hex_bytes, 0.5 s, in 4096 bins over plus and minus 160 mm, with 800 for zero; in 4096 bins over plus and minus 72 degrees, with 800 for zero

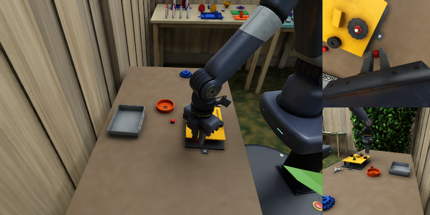R 116 546 484, 0 100 0, 63 0 -77, 17. Base. Camera 617, -1 64 77, 100 2 0

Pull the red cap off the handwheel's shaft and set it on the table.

652895A99800800800FF0800800800
